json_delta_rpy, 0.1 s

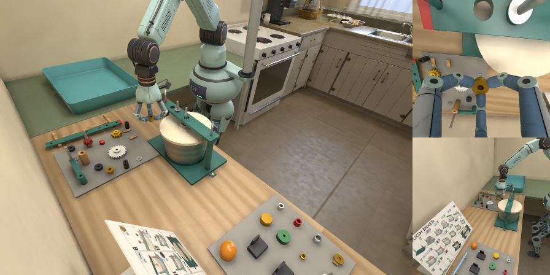R 521 224 177, 1 1 -100, 42 91 1, 24, tips 0 -22 132, 17 9 132, -17 9 131. Base. Camera 844 833 661, -55 -53 -64, -73 68 7

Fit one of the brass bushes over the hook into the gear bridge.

{"arm": {"position": {"x": -14.2, "y": 12.9, "z": 20.7}, "rotation": {"roll": -0.1, "pitch": -0.3, "yaw": -0.7}, "grip": 0.06}}
